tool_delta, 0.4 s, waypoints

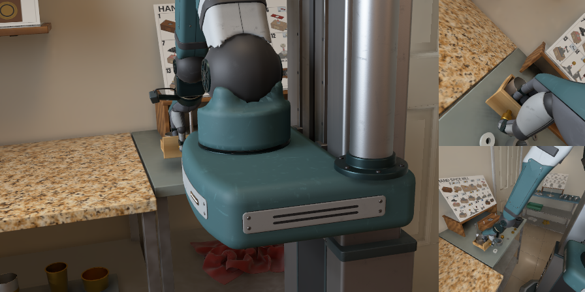R -110 361 1266, 0 100 1, -25 -1 97, 24, tips 15 29 124, 20 67 125, 3 68 125. Base. Camera 1273, -1 28 96, 100 5 0

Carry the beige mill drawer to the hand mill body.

R497486496500500501485t502525491i500482494m501491497 B500500500
